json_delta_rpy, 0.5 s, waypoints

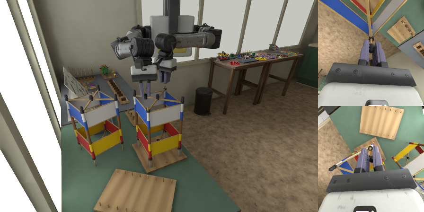R 790 -199 391, 46 3 -89, 6 -100 0, 12. L 594 -104 371, 0 0 -100, -64 -77 1, 13. Camera 1405 -191 676, -87 6 -48, 7 100 -1

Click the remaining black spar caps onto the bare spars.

{"right": {"position": {"x": 18.2, "y": 7.4, "z": -11.7}, "rotation": {"roll": 0.0, "pitch": -0.5, "yaw": -1.0}, "grip": 0.00}, "left": {"position": {"x": -0.4, "y": -0.2, "z": -0.4}, "grip": 0.00}}
